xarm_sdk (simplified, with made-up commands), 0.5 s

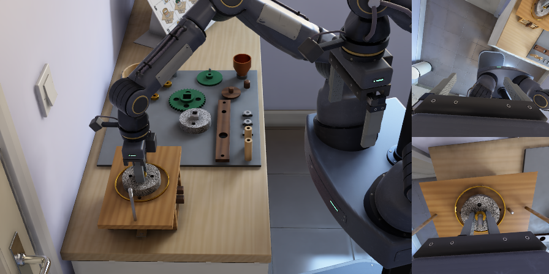R 590 -139 124, 0 0 -100, -29 -96 0, 25. L 267 220 493, 0 0 -100, 0 -100 0, 110. Base. Camera 653 864 1070, -17 -74 -65, -97 25 -4
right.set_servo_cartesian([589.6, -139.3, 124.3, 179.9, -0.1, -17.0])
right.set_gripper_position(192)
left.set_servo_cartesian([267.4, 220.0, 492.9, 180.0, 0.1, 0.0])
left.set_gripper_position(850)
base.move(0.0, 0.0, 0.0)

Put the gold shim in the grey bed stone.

right.set_servo_cartesian([589.8, -138.9, 123.3, 180.0, -0.1, -17.0])
right.set_gripper_position(282)
left.set_servo_cartesian([267.6, 220.2, 492.8, 180.0, 0.0, 0.0])
base.move(-0.1, 0.0, 0.0)
